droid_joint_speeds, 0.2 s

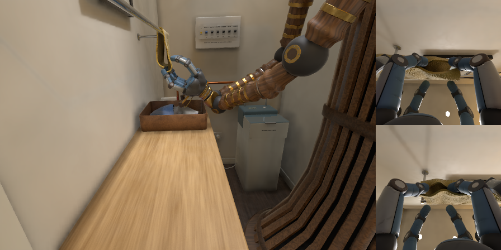R joints -67 -26 52 82 29 64 -54, 626 -367 1147, 76 0 65, -46 70 54, 64, tips 0 -42 178, 42 0 178, 0 41 178, -41 0 178. L joints -44 24 -21 42 -130 -86 84, 626 -223 1146, 76 0 65, 46 71 -54, 71, tips 0 45 179, 46 0 179, 0 -46 179, -45 0 179. Torso joints 597. Base. Camera 534 632 1202, 3 -93 -36, -100 -2 -3

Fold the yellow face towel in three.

[-0.04, 0.03, 0.05, -0.06, -0.06, 0.13, 0.04, 0.80, 0.000, 0.034, -0.010, -0.036, 0.000, -0.011, 0.000, -0.041, -0.015, 0.041, 0.000, -0.015, -0.01, 0.05, -0.02, -0.12, -0.05, -0.12, 0.06, 0.73, 0.000, -0.044, -0.015, -0.057, 0.000, -0.020, 0.000, 0.057, -0.020, 0.063, 0.000, -0.020, 0.000, 0.000, 0.000, 0.00]
